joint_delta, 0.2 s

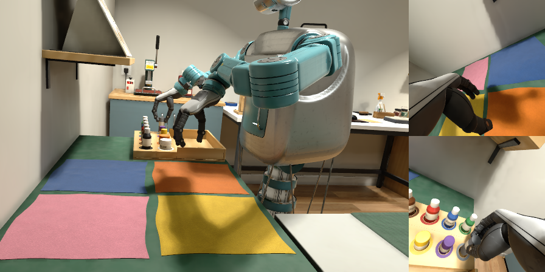R joints 38 63 -48 137 26 -88 89, 430 -269 894, 7 13 -99, 91 -42 1, 17, tips 15 30 125, 22 62 125, 4 62 126. L joints 79 45 -85 139 43 -115 119, 402 203 930, 0 0 -100, -82 -57 0, 60, tips 15 -10 124, 21 -85 125, 4 -84 125. Torso joints 287. Base. Camera 570 1006 1131, -24 -94 -22, -97 23 9

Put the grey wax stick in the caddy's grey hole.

R495498497495492505500485t501509498i500496499m500496498 L500500500500500500500501t500500500i500500500m500500500
